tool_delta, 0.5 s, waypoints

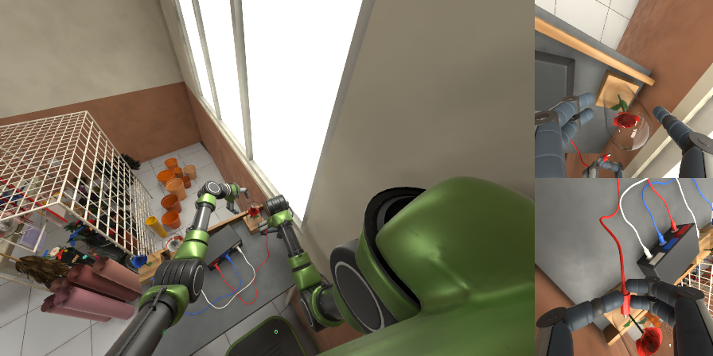R -8 814 414, -48 88 -5, -86 -48 -16, 2, tips 0 -8 123, 12 10 130, -12 12 130. L -136 764 554, 28 95 13, 58 -27 77, 80, tips 0 49 145, 12 -48 146, -12 -48 146. Base. Camera 1761, 0 72 70, 100 0 0

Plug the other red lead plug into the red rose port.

R463511497499521457498t500516489i500482488m500481487 L499500500500500500501t500500500i500500500m500500500 B500499500
